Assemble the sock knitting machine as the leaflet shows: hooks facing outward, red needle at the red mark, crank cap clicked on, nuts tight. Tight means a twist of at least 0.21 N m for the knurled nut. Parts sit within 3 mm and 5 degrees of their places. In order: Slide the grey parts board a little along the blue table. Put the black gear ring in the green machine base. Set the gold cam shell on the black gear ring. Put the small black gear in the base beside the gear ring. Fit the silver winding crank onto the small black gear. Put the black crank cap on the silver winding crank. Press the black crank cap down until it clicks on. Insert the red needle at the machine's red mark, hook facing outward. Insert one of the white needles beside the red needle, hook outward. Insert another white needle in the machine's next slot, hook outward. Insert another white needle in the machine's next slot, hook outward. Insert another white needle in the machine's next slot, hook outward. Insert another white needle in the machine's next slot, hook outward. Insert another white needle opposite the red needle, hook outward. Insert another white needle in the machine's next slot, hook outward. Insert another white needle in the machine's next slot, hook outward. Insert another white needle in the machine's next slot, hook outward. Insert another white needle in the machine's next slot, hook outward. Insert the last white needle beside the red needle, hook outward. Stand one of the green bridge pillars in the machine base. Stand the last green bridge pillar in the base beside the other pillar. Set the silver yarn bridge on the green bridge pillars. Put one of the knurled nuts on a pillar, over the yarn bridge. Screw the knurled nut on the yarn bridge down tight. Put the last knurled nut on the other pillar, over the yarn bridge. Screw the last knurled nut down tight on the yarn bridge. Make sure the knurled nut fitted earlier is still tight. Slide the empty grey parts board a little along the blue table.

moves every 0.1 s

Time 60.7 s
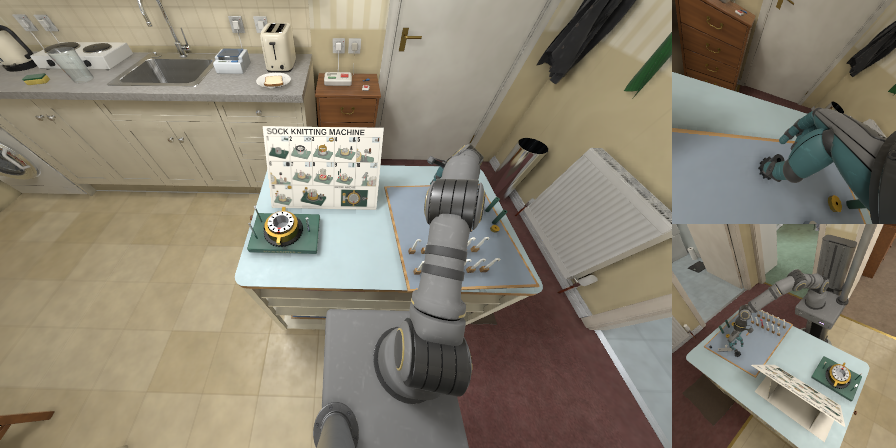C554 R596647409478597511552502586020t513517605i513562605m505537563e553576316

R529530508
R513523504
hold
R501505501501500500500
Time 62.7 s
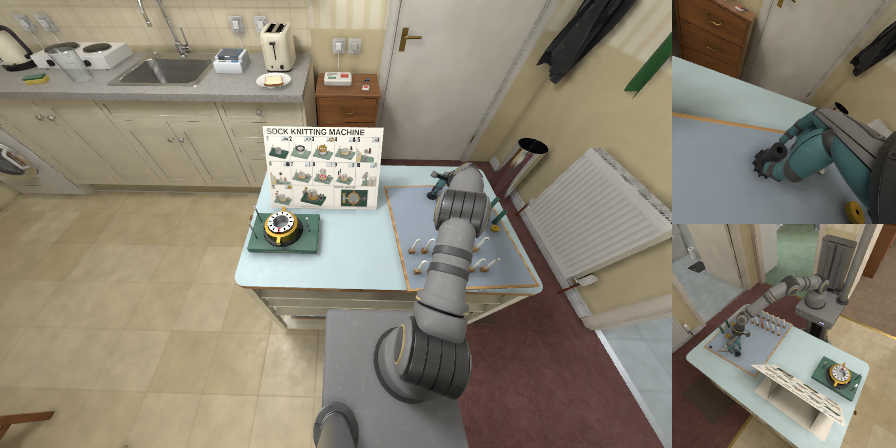C554 R601660410477597513550500587020t513517605i513562605m505537563e562586319

hold
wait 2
Rt500505500i500495500
Ri500490500
Rt500505500i500495500
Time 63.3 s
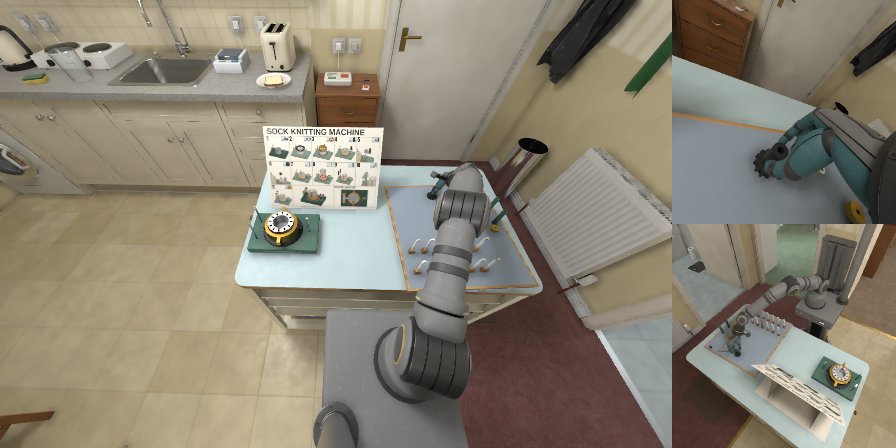C554 R600661410477597513550500587014t513520605i513558605m505537563e562586319

Rt499505500i500495500
Ri500497500
Rt499500500i500499500
Rt501506498i501493498m500500499
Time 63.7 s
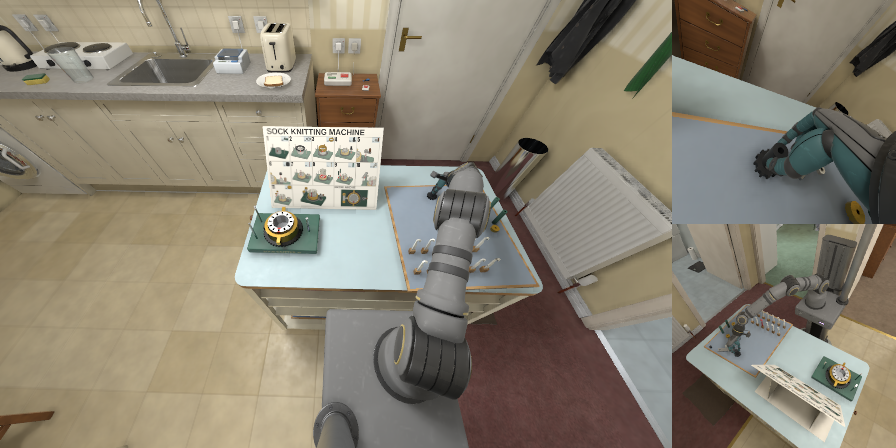C554 R600660410477597513550500587010t512523605i513555606m505537563e561586319

Rt501514496i502486495m500500497
Rt502519494i503482493
Rm500500497
R499494499500499500500t502518494i503483494m500500497
